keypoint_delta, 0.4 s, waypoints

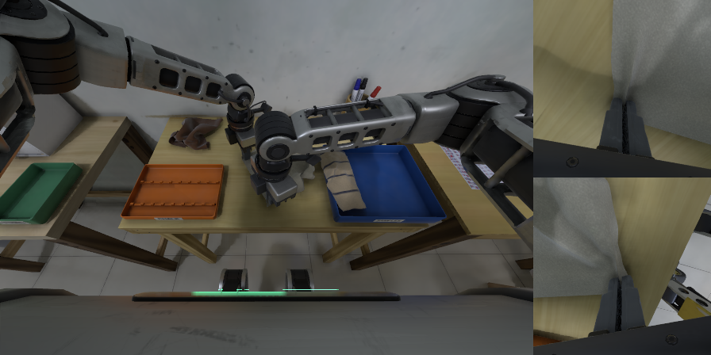R 12 405 210, 0 100 1, 50 1 -87, 2. L -66 432 377, 0 100 0, 45 0 -89, 3. Base. Head 0 56. Camera 445, 0 83 56, 100 0 0

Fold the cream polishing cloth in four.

R500500500503501494499500502 L499500500498499506502499498 E499499
